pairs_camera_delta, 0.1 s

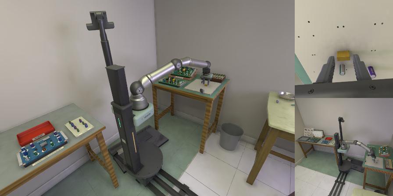R 623 -156 1400, 27 72 64, -75 -26 61, 36. Base. Camera 607, -8 -88 -47

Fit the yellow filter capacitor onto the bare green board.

position x=+0 y=+10 z=+5 rotation rx=+0.1 ry=+0.4 rz=+0.2 | base forward=+0 left=+0 turn_left=+0.0
